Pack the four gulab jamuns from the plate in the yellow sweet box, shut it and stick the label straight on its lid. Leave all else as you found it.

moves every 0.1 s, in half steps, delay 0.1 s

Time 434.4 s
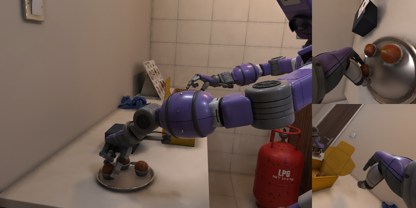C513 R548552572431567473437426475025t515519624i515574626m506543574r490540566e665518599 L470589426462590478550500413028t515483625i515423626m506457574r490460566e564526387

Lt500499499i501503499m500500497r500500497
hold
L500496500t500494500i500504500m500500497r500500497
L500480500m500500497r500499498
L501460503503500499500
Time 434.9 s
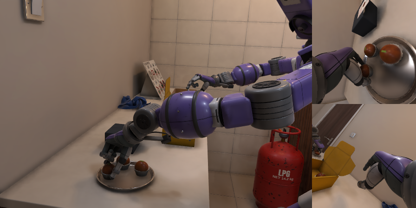C513 R548552572431567473437426475025t515519624i515574626m506543574r490540566e665518599 L470589426462590478550500413028t515484624i515424625m506457571r490460563e564526388

L513446513
L529440528500498500500
L549446543
L565454557500496500500
L578466565
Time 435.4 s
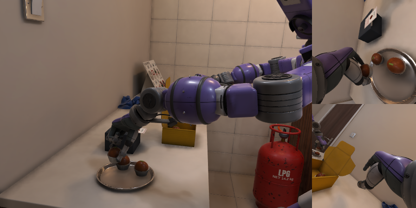C513 R548552572431567473438426475025t515519624i515574626m506543574r490540566e665518599 L475576432462590478551500414028t515483625i515424626m506457569r490459561e567521383

L581474568501496498500
L579482568e507490492
L578484570501498498500e501492498
L578486572500496500500
L576488577
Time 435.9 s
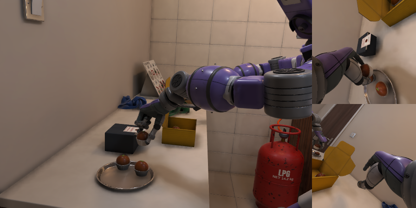C513 R548552572431567473438426475025t515519624i515574626m506543574r490540566e665518599 L496570449463590477553500415028t515483625i515424626m506457569r490459561e569518380

L571490580501498498500
L566490582501498498500
L560494587
L554496593500498500500e454524569
L544500597e453522579
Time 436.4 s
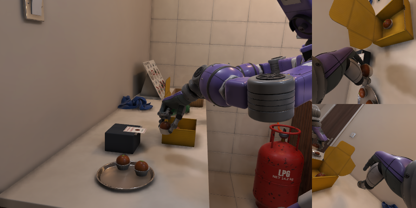C513 R548552572431567473437426475025t515519624i515574626m506543574r490540566e665518599 L514567470463590476555500416028t515483625i515424626m506457569r490459561e563523388

L538504601500498500500
L530508602
L520508601
L512510599t501496499i501505499r500500499
L504512592500498500500e482512593
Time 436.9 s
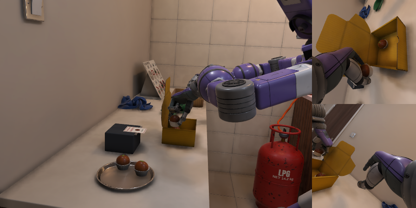C513 R548552572431567473437426475025t515519624i515574626m506543574r490540566e665518599 L523568496464590475556500417028t515483625i515424626m506457569r490459561e552530412

L500512570
L498508550
L500504525
hold
L500500500
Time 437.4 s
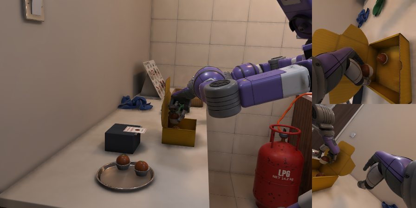C513 R548552572431567473437426476025t515519624i515574626m506543574r490540566e665518599 L523570512464590475557500418028t516483624i515424625m506457569r490459560e549532429

hold
L500504500
L500518500
L498536499
L500554500
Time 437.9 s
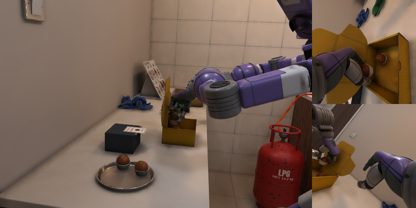C513 R548552572431567473437426476025t515519624i515574626m506543574r490540566e665518599 L523573513464590475557500418028t516483624i515424625m506457569r490459560e550533429

L500562500
L502558501
L500548500
L500534500e504510499
L500528500t500497500i500503500
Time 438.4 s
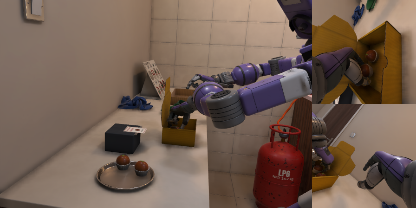C513 R548552572431567473437426475025t515519624i515574626m506543574r490540566e665518599 L523587513464590475557500418028t516483624i515424625m506457569r490459560e552539429

L500516500t500499500i500501500
L502508501t500501500i500499500
L500502500t500501500i500499500
Lt500502500i500498500
Lt500502500i500498500
Lt500502500i500498500m500500501r500500501
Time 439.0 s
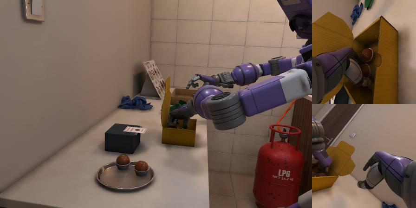C513 R548552572431567473437426476025t515519624i515574626m506543574r490540566e665518599 L523590513464590475557500418032t516486624i515422625m506457569r490459560e553541429

L500496500m500500503r500501503
L500478500i500499500m500500504r500501504
L500454500t500502500i500497500m500500504
L500432494t500503500i500496500r500500502
L501422479
L499436445503502497500r500500501e494462441
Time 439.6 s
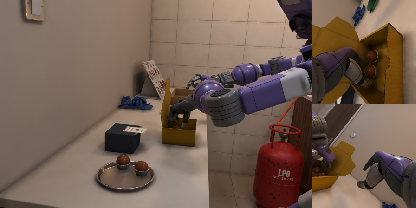C513 R548552572431567473437426476025t515519624i515574626m506543574r490540566e665518599 L523582512464590475557500418036t515488624i515418625m506457573r490460565e551538429

L498462411504504493500r500500501e506464403
L491482392505504491500
L486496388503504490500
L480504388504506489500
L471504389507506485500
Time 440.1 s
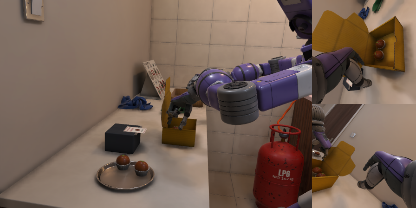C513 R548552572431567473438426475025t515519624i515574626m506543574r490540566e665518599 L522572491468592479554500416038t516490624i515417625m506457574r490460566e554529405

L462506391508508484500
L455508395508510482500
L448510397509510480500
L442508401511510478500
L437508404512512477500
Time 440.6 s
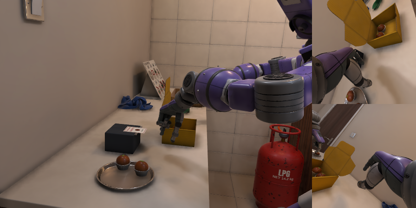C513 R548552572431567473438426476025t515519624i515574626m506543574r490540566e665518599 L512574463481597488547498412038t516490624i515417625m506457574r490460566e567521382

L432510404512512477500
L436510412512512477500e487500513
L445508419512514477500e477508526
L456504435513512481500
L471506453509508486500
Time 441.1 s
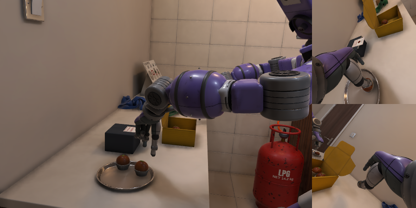C513 R548552572431567473437426475025t515519624i515574626m506543574r490540566e665518599 L497576439501600499537499407038t516490624i515417625m506457574r490460566e567520382

L485504474502504492500
hold
hold
L500500500500500500500
hold
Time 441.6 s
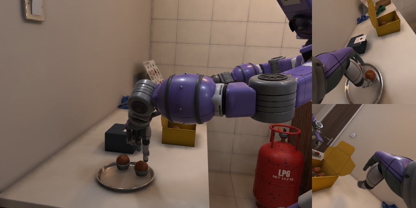C513 R548552572431567473437426476025t515519624i515574626m506543574r490540566e665518599 L493577433508600503534500406038t516490624i515417625m506457574r490460566e564522386

hold
hold
L502516501
L501532503
L499542502498500499500
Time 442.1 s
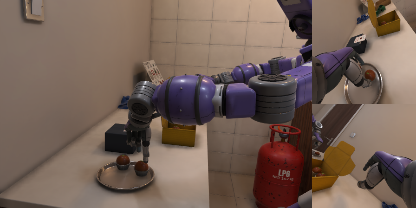C513 R548552572431567473437426475025t515519624i515574626m506543574r490540566e665518599 L494579433508600504534501406038t516490624i515417625m506457574r490460566e564522386

L499542502
L500540500
L500532500t500497500i500503500
L500520500t500492500i500509500
L500510500t500488500i500512500
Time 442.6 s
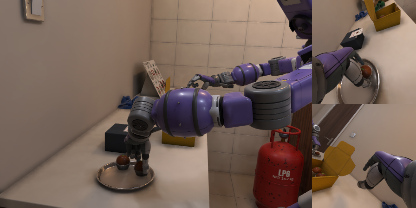C513 R548552572431567473437426475025t515519624i515574626m506543574r490540566e665518599 L493589433508600503534500406035t516488624i515419625m506457574r490460566e563526388

Lt500489500i500510500
Lt499499500i500502500r500500499
Lt500499499m500500498r500500497
Lm500500497
L500498500t500494499i500506499m500500497r500500497
L500478500m500500497r500499498
L503458505t500495500r500499498
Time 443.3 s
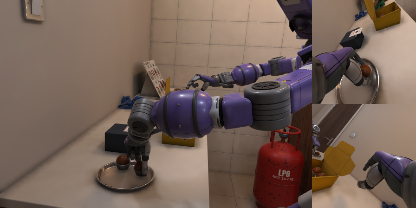C513 R548552572431567473437426476025t515519624i515574626m506543574r490540566e665518599 L493589433508600503534500406028t515484624i515424625m506457571r490460563e563527389

L516448522
L532450544m500500499
L548458566e516474476
L558468580
L562478586
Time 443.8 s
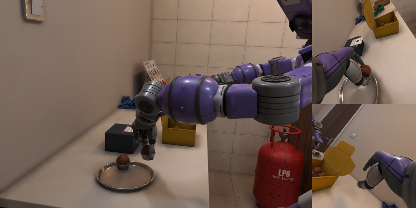C513 R548552572431567473437426475025t515519624i515574626m506543574r490540566e665518599 L499578442508600502534500406028t515484625i514425625m506457568r490459561e566522384

L565484591
L563486590
L562486592
L560484593
L557482595e475502530
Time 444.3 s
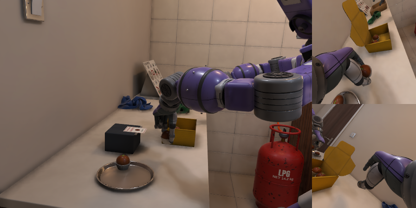C513 R548552572431567473437426476025t515519624i515574626m506543574r490540566e665518599 L516573465508600502534499406028t515484625i514425625m506457568r490459561e565521384

L551480595e470502539
L548480598e467508548
L545484601e463512562
L539490601e462512572
L535496606e462514582
